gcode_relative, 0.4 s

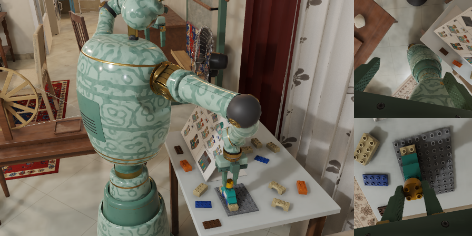R 215 -411 98, -1 1 -100, 89 -46 -1, 30. L 351 221 488, 1 1 -100, 1 -100 -1, 110. Base. Camera -568 -1041 932, 56 67 -49, 76 -64 -1

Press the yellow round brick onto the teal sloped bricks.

T1 G91 G1 X1.3 Y-0.4 Z-7.7 A0.1 B0.1 C1.0 S0.0
